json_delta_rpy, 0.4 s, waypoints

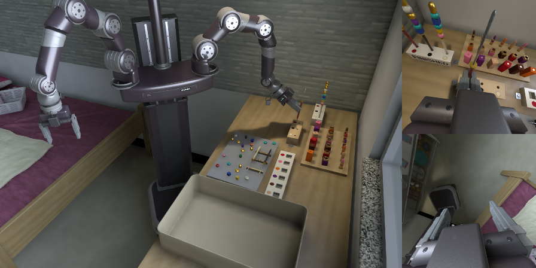R 308 -446 301, 0 0 -100, 0 -100 0, 94. L 176 651 135, 45 63 -64, 81 -59 -1, 6. Base. Camera 1321 -139 951, -79 18 -59, 26 97 -4

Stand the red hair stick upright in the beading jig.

{"right": {"position": {"x": 0.1, "y": -0.2, "z": -0.2}}, "left": {"position": {"x": 1.9, "y": 12.9, "z": -1.8}, "rotation": {"roll": 3.0, "pitch": -3.3, "yaw": 4.7}, "grip": 0.00}}
